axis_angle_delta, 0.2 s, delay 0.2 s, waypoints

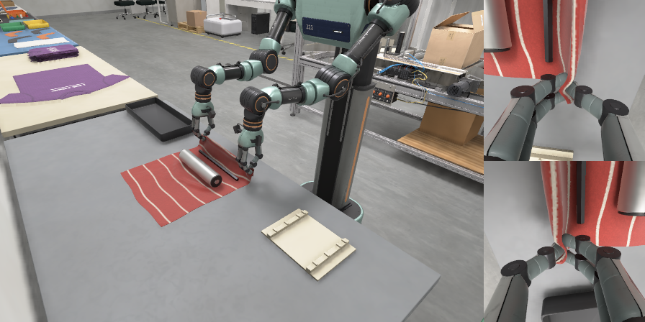R 614 -147 53, 10 0 -99, 99 -1 10, 0, tips 0 -8 145, 12 4 147, -12 3 146. L 615 144 53, 10 -1 -100, -100 0 -10, 0, tips 0 10 145, 12 -2 147, -12 -2 146. Base. Camera 1141 802 620, -51 -67 -54, -79 61 -1

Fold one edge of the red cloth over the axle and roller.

right position: 5.0 0.0 1.8; rotation: 0.08 -1.00 0.04 12.4; thumb: 0.0 2.7 -1.6; index: 0.0 -2.1 -1.2; middle: 0.0 -1.9 -1.0
left position: 4.9 0.0 1.7; rotation: -0.10 -1.00 0.00 12.4; gripper: 0.0; thumb: 0.0 -2.7 -1.6; index: 0.0 2.3 -1.3; middle: 0.0 2.1 -1.3
base: -0.1 0.0 0.1
